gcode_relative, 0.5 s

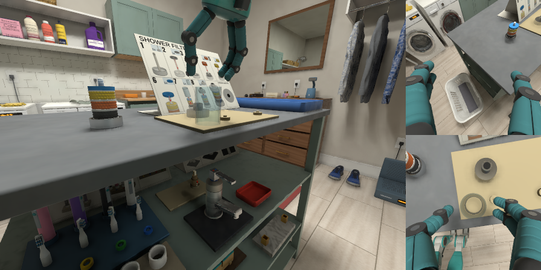R 454 -252 999, 40 1 -91, 2 -100 -1, 68, tips 0 -43 145, 12 42 147, -12 42 146. L 399 287 1136, 72 -33 -61, -55 -81 -21, 126, tips 0 75 145, 12 -74 147, -12 -74 147. Base. Head -33 15. Camera 173 -51 955, 81 -53 -26, -55 -84 0

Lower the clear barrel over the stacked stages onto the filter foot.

T1 G91 G1 X1.8 Y1.3 Z-31.3 A0.0 B0.0 C0.0 S68.9
